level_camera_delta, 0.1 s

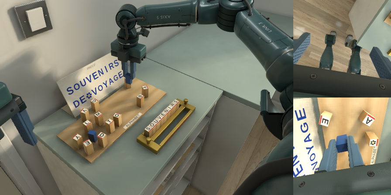R -51 454 645, 0 100 0, 90 0 -44, 19. L -200 275 158, 0 100 0, 39 0 92, 110. Base. Camera 558, 2 66 75, 100 -3 0

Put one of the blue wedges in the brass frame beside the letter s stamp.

R549499484499506499496 L500500500
